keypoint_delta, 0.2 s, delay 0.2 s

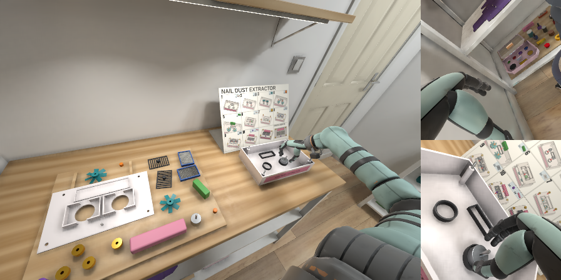R 398 475 501, 0 100 -1, -59 0 81, 35, tips 12 15 105, 18 62 105, 3 64 105. L -257 855 -303, 0 100 0, 59 0 -80, 81, tips 13 10 103, 18 -89 104, 3 -89 105. Base. Head -37 31. Camera 1324, 7 63 77, 99 -11 0

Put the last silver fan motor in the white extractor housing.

R487448491516501503485501495t501496500i499504500m500503500 L500500500500500500500501500 B500500500 E500500
